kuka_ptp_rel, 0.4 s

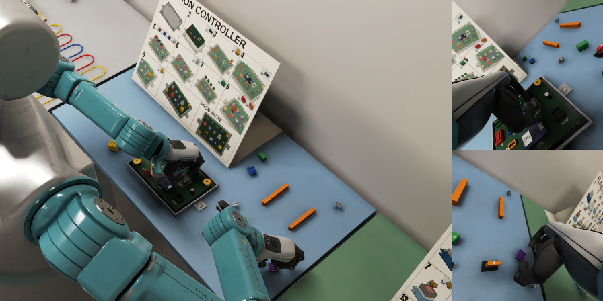R joints 36 56 -71 119 9 -86 105, 398 -302 819, 2 -1 -100, 80 -60 3, 23, tips 16 21 106, 17 73 107, 6 43 75. L joints 48 19 -85 107 9 -85 83, 396 7 827, -3 -3 -100, -100 7 2, 5, tips 19 -32 107, 18 -58 108, 6 -45 63. Torso joints 350. Base. Camera -57 -648 1917, 42 47 -78, 76 -65 1

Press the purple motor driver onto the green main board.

R: PTP_REL {A1 0.06, A2 -0.06, A3 0.02, A4 -0.22, A5 0.11, A6 0.14, A7 -0.10}
L: PTP_REL {A1 0.19, A2 -0.64, A3 0.30, A4 -1.54, A5 0.32, A6 0.81, A7 -0.46}
L: GRIP(0.0)
